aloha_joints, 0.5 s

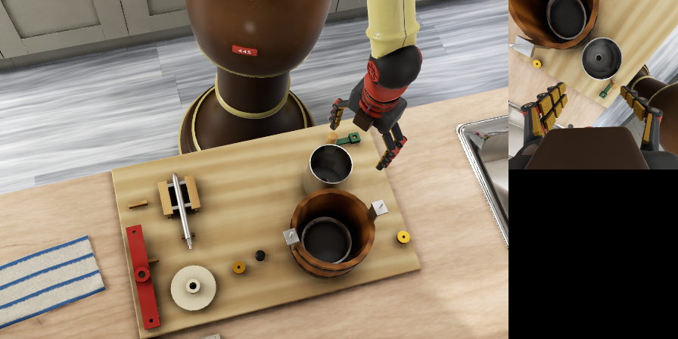R joints -34 14 31 100 0 34 63, 459 287 1088, 0 0 -100, -49 -87 0, 112. Torso joints 413. Base. Camera 1034 135 2141, -41 -4 -91, -18 98 4
[-0.587, 0.249, 0.546, 1.752, 0.002, 0.590, 1.096, 0.85, 0.413, 0.000, 0.000, 0.000]

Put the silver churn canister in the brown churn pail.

[-0.484, 0.269, 0.536, 1.724, -0.001, 0.614, 0.780, 0.85, 0.413, 0.000, 0.000, 0.000]
